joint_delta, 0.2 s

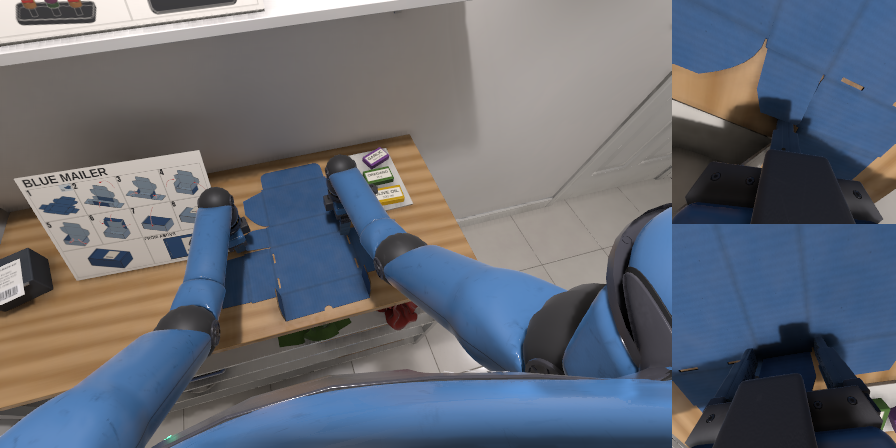R joints -6 33 47 0 -80 -86, 609 -164 15, 0 0 -100, 100 2 0, 82. L joints -9 27 57 0 -84 -68, 584 140 18, 1 0 -100, -97 -23 -1, 0. Torso joints 830. Base. Camera 92 -16 861, 50 -13 -85, -25 -97 0

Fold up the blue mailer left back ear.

R501505473501522499499 L493501529500469506500 T499 B500500500
